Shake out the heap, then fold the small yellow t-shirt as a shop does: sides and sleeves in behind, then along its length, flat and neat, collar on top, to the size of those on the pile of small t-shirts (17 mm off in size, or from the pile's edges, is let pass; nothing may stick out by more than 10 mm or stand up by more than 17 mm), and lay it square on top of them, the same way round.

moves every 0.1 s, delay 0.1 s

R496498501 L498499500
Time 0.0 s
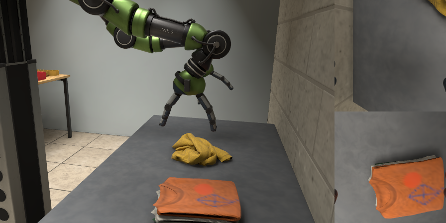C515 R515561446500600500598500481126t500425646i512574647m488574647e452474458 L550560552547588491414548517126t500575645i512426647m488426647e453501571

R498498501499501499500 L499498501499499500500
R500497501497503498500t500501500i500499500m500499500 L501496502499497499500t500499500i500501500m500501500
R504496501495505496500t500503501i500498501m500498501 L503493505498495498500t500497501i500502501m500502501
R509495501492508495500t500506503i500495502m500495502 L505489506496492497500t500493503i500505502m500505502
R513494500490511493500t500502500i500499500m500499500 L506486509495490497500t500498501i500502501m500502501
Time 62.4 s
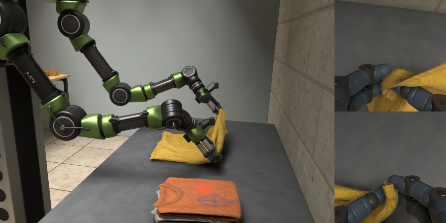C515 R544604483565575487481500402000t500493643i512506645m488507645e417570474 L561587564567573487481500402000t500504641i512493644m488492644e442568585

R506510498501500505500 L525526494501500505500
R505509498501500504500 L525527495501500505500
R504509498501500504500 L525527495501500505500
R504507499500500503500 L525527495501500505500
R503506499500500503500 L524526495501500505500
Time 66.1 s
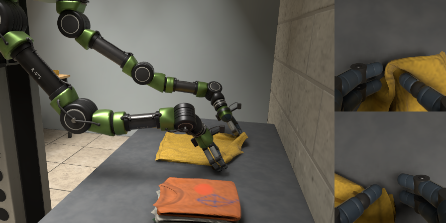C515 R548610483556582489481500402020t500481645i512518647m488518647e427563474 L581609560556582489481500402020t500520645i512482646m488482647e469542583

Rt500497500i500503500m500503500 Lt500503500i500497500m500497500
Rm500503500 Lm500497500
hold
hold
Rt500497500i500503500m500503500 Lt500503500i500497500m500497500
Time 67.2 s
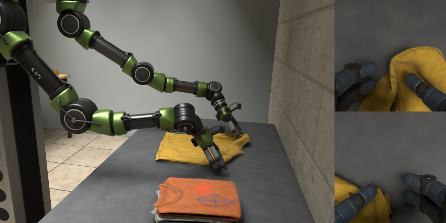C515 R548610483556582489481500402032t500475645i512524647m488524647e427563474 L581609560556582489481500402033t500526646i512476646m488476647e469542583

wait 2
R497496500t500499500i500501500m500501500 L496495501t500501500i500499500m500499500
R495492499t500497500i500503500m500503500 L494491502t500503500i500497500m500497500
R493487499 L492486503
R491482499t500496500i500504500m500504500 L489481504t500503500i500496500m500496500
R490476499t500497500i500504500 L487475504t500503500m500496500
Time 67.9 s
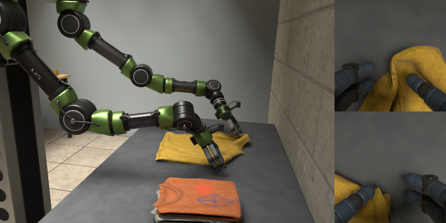C515 R547607483556582489481500402038t500472645i512527647m488527647e425564474 L580606560556582489481499402039t500529646i512473647m488473647e466546584

R489472499t500496500i500504500m500504500 L485472504t500503500i500496500m500496500
R489469499500500501500 L485469504501500501500t500503500
R489468499500500503500t500497500i500503500m500503500 L485468503501500502500t500503500i500497500m500497500
R490468500501500505500i500502500 L486468503501500503500
R490467500501500505500t500498500i500503500m500503500 L486467502501500504500t500503500i500497500m500497500
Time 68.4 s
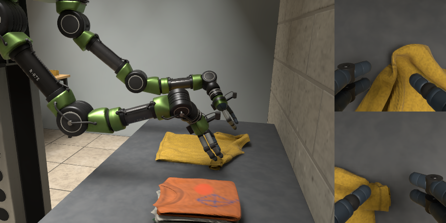C515 R543597483555583489481500402047t500467645i512532647m488531647e424566473 L575596562555583489481500402047t500533646i512469647m488468647e461552584

R491467500501500505500t500498500i500502500m500502500 L486467501501500504500t500502500m500498500
R491466500501500505500t500497500i500503500m500503500 L486467501501500504500t500503500i500497500m500497500
R491466500501500506500i500502500 L487467500500500504500t500502500m500498500
R491466500501500506500t500497500i500503500m500503500 L487467500500500504500t500503500i500497500m500497500
R492466500501500505500i500502500 L488466499500500504500t500502500i500498500m500498500
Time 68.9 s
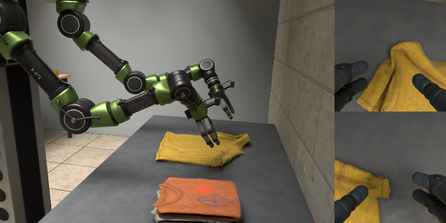C515 R540584483549587491481500402053t500464645i512535647m488535647e427563473 L570584562551585490481500402054t500536646i512465647m488465647e460553584

R492467500501500505500t500498500i500502500m500502500 L488466499501500503500t500502500i500498500m500498500
R493468500501500505500 L489468498501500503500
R494471500501500505500t500499500i500502500m500502500 L489472498501500503500t500501500i500498500m500498500
R495476500t500499500 L491477497t500501500m500499500
R496482501500500503500i500501500m500501500 L493483498500500502500
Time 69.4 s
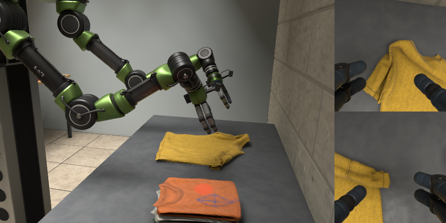C515 R537572483543590492481500402058t500462645i512537647m488537647e431560473 L566572562547588491481500402058t500538646i512463646m488463647e461552584

R497488501 L496488498
R498494500500500501500 L497493499500500501500
hold
hold
hold
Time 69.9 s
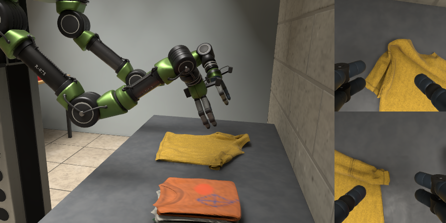C515 R537569483541591492481500402059t500462645i512537647m488537647e433558473 L565568562546588491481500402059t500538646i512462646m488463647e462551584

hold
hold
L500500499
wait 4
R498501500 L499501500
R499507500e502507500 L499507500e502506500
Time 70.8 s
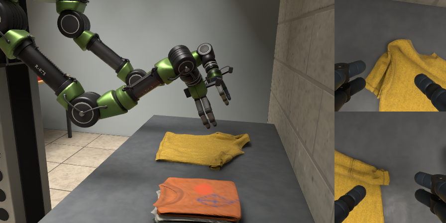C515 R537569483541591492481500402059t500462645i512537647m488537647e433558473 L565569562546588491481500402059t500538646i512462646m488463647e462551584

R499516500e502516500 L499516500e502516500
R499526500e501525500 L498526499e501525500
R499533500e500529500 L499533499e500529499
R499534500e499530500 L499534499e500529499
R499532499e500529500 L499531500e501528500
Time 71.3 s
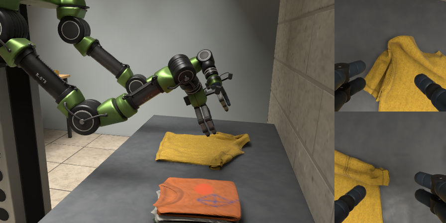C515 R537577483541591492481500402059t500462645i512537647m488537647e433564473 L565577561546588491481500402059t500538646i512462646m488463647e462557584

R498529499e501528500 L498528500e501528500
R498526499e502527499 L498525500e502527500
R499520500e504525500 L499520500e503524500
R499512500
hold
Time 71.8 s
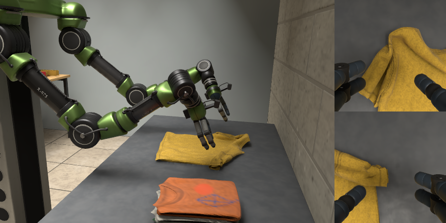C515 R537588483541591492481500402059t500462645i512537647m488537647e433576473 L565588562546588491481500402059t500538646i512462646m488463647e462568584

hold
L498500499
hold
hold
hold
R502501503500502500500i500499500m500499500 L498501501501501501500t500499500i500501500m500501500
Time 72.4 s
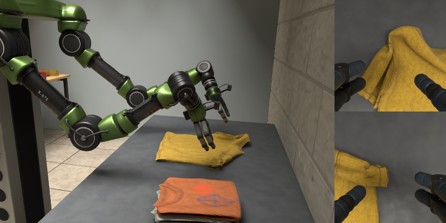C515 R537589483541591492481500402059t500462645i512537647m488537647e433578473 L565589561546588491481500402059t500538646i512462646m488463647e462571584

R506502507500504501500 L497502503502503501500t500497500i500503500m500503500
R512505513499508501500t500504500i500497500m500497500 L497504505503505503500t500496500
R518507518498511502500t500503500i500497500m500497500 L496506508503507504500i500503500m500503500
R523511524498514502500t500504500i500497500m500497500 L496508510504508505500i500501500
R526512528498517502500t500510499i500492499m500492499 L495510512505509506500t500493498i500506499m500506499
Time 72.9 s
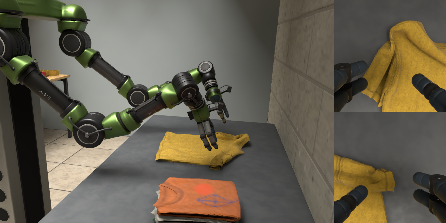C515 R541591487539591487473498404054t500464645i512535647m488535647e435576475 L564590563543590491475502403053t500535646i512465647m488466647e463569584

R528513531498518502500t500501500i500499500m500499500 L495511512506510506500t500497500i500503500m500503500
R529513531498519502500t500507499i500494499m500494499 L494512512506511507500t500495500i500505500m500505500
R530513531497519502500t500501500i500497500m500497500 L494512512506511507500t500496501i500504501m500504501
R530513531497519502500t500504500 L494511512506511507500t500496500i500504500m500505500
R528512530498517502500t500501501i500498501m500498501 L494510511506511507500t500495500i500505500m500505500
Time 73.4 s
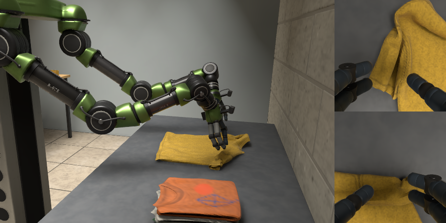C515 R553596498530592476450494414040t500471645i512529646m488529646e443567484 L562595568534594492462506408040t500528645i512471647m488472647e466565586

R525511526498516502500t500503500i500498500m500498500 L495509510506510506500t500495500i500505500m500506500
R520508521499513501500t500508498i500493499m500493499 L495507508504508505500i500505500
R514506516499510501500t500502500i500498500m500498500 L496505505503506503500i500502500
R508503509t500498501 L497502503502503502500t500494499i500505499m500505499
Lt500499500i500502500m500501500
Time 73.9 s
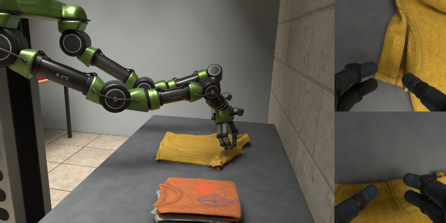C515 R562600507522592469435490425031t500476645i512524646m488524646e452551493 L561599572526596495451509413028t500523645i512477646m488478647e470560586

hold
Ri500501500m500501500
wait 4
R497498498
hold
hold
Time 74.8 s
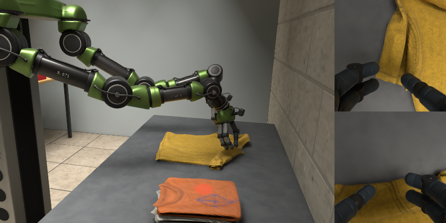C515 R562601508522592468434490426035t500473646i512526647m488526647e454547494 L561599572525597495450509414026t500522645i512479646m488479647e470560586

R497499499
hold
hold
hold
R498501499 L498501499
R498503499 L499503499m500501500
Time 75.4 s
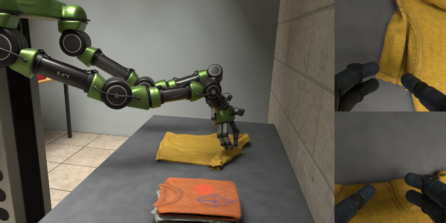C515 R562601508522592468434490426035t500473646i512526647m488526647e453548494 L561599572526597495450509414026t500522645i512479646m488479647e470560586

R498506499 L499506498i500501500
R498509499 L500509498i500499500
R498512499 L500512497501500499500t500497499i500502499m500503499
R498514499 L500514497t500498500i500502500m500501500
R498515499 L500515497t500498499m500502499
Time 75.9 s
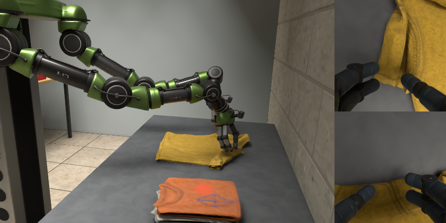C515 R562603508522592468434490426035t500473646i512526647m488526647e453548494 L561602572526597495451509414024t500521645i512479646m488481647e470560586

R497515499 L500515497t500499501i500502501m500500501
R497514499 L500514497t500499500i500501500m500502500
R497512499 L499513497501500500500t500495499i500503499m500504499
R498510499 L499511497t500500501i500501500m500500499
R498507499 L499508497m500499500
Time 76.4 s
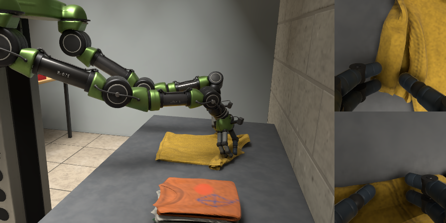C515 R562610508522592468434490426035t500473646i512526647m488526647e454547494 L562608571526596496451510414019t500518645i512482646m488483646e469561586

R498504499 Lt500502501
Lt500501500
R497502499
hold
hold
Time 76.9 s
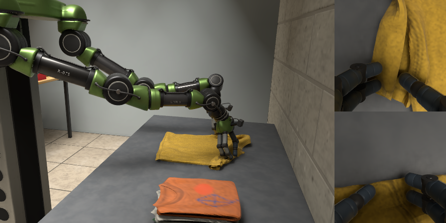C515 R562611508522592468434490426036t500473646i512526647m488526646e455544494 L562610570526597497451510414020t500519646i512482647m488482646e469561585

hold
Rm500499501
Rt500502500i500497500m500497501 Lt500499500
Rt500505499i500496499m500497500 Lt500496498i500503499m500502499
Rt500511497i500492498m500493498 Lt500493498i500505499m500504499
Rt500513496i500491498m500490498 Lt500494498m500504499
Rt500511496i500491498m500490498 Lt500494498i500505498m500504499
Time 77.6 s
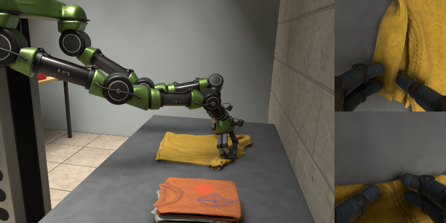C515 R562611508521592468434490426020t500483643i512519645m488522645e455544494 L562610570526597497451511414011t500513644i512486646m488485645e469561585

Rt500508498i500493499m500491499 Lt500494498i500506498m500506499
Rt500506499i500494499m500492499 L499499500t500494498
Ri500495499 Lt500495498i500505499m500505499
Rt500505499i500495499m500494499 Lt500495499i500504499m500504499
hold
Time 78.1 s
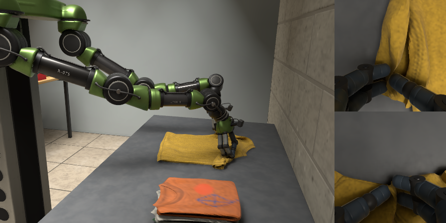C515 R562611508522592468434490426002t500492641i512510643m488513643e455544494 L562610570526597497451510414000t500507642i512492644m488491644e469561585

Rt500505499i500496499m500494499 Lt500495499i500504499m500504499
Rt500506498i500495499m500494499 Lt500495498i500505499m500505499
Rt500508497i500493498m500492498 Lt500494497i500506498m500506498
Rt500510495i500490496m500490497 Lt500493497i500507498m500507498
Rt500511495i500490496m500489497 Lt500491496i500508497m500508497
Ri500489496 Lt500487493i500512495m500512495
Rt500512494 L499499499t500485492m500512494
Rm500489496
Rt500513494 Lm500512494
Ri500489495
Li500512494
Rt500513493i500488495m500488496
hold
hold
Rm500488495
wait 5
R497499498 L499497499
R498496498 L499494500
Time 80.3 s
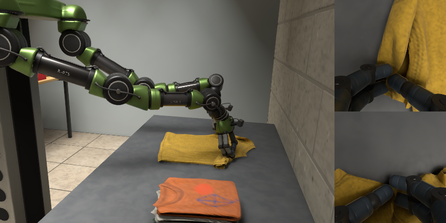C515 R562611508522592468434490426000t500495642i512508645m488509644e455544494 L562610570526597497451511414000t500505642i512494644m488493645e470561585

R499492497 L499491500
R500487495 L500487501
R500482494 L501485502
R501480492 L502484503
R502483492 L503486504
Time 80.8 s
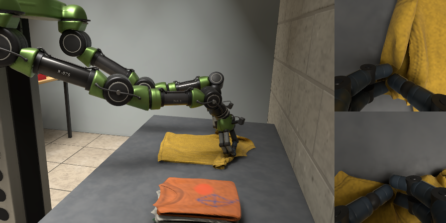C515 R563608507522592468434490426000t500495642i512508645m488508644e455545493 L562607571526597497451511414000t500505642i512494644m488493645e470560585

R503486491 L504489505
R503490490499498498500 L506493506500498498500
R503493488499496497500 L507496506500496497500
R503496487499494495500 L508497507499494496500
R504497486499493495500 L509498508499494495500
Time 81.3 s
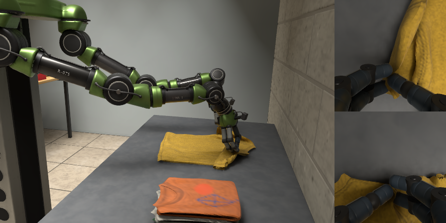C515 R565604504523592468435490425000t500495642i512508645m488508644e455545492 L565604573527596497452511413000t500505642i512494644m488493645e472557586

R505498485500493495500 L512499510499493495500i500512495
R506498484500492494500 L513499511499493494500
R505499484500493495500 L514499512499494495500
R505499484499494495500 L513499511499495495500
R504498487499495496500 L511498509500496496500m500513494
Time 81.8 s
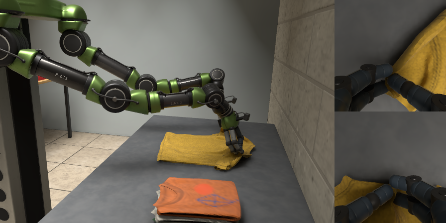C515 R568603498533590470442494419000t500495642i512508645m488508644e453550488 L570604577533594498461512409000t500505642i512494645m488493645e472557588

R503499490499496497500 L508498507500496497500
R501499493
hold
L500499500
hold
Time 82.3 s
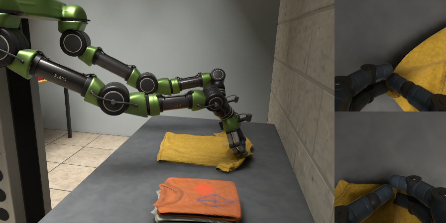C515 R570603495537588471446495416000t500495642i512508645m488508644e453551485 L574604580537593500465513407000t500505642i512494645m488493645e473555590

hold
hold
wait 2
R499499498500499499500 L498499500
R501499497499498497500 L499500500
R505500495498497495500 L500502501
